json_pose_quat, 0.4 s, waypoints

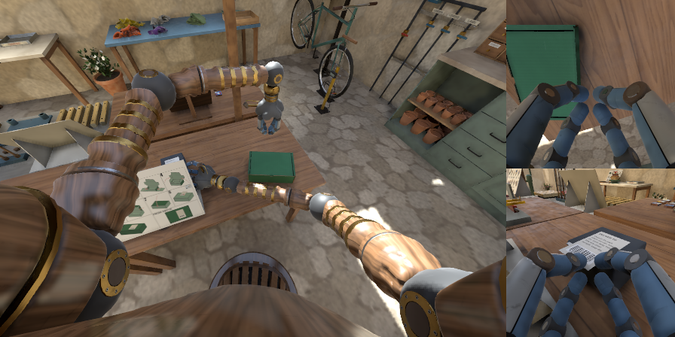R 557 420 878, 25 96 -12, 66 -26 -71, 22, tips 0 -21 179, 21 0 179, 0 21 179, -20 0 179. L 772 -1 1016, 0 0 -100, 67 75 0, 15, tips 0 18 179, 17 0 179, 0 -17 179, -18 0 179. Base. Camera 110 8 1627, 56 6 -83, 10 -99 0
{"right": {"position": [0.557, 0.420, 0.878], "rotation": [0.577, -0.722, -0.196, -0.327], "gripper": 0.022, "thumb": [0.000, -0.021, 0.179], "index": [0.021, 0.000, 0.179], "middle": [0.000, 0.021, 0.179], "ring": [-0.020, 0.000, 0.179]}, "left": {"position": [0.772, -0.001, 1.016], "rotation": [0.000, 0.356, 0.934, 0.001], "gripper": 0.015, "thumb": [0.000, 0.018, 0.179], "index": [0.017, 0.000, 0.179], "middle": [0.000, -0.017, 0.179], "ring": [-0.018, 0.000, 0.179]}, "base": [0.000, 0.000, 0.000]}

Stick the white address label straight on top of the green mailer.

{"right": {"position": [0.556, 0.437, 0.877], "rotation": [0.577, -0.723, -0.196, -0.327], "ring": [-0.021, 0.000, 0.179]}, "left": {"position": [0.771, -0.001, 1.016], "index": [0.018, 0.000, 0.179], "middle": [0.000, -0.018, 0.179]}}
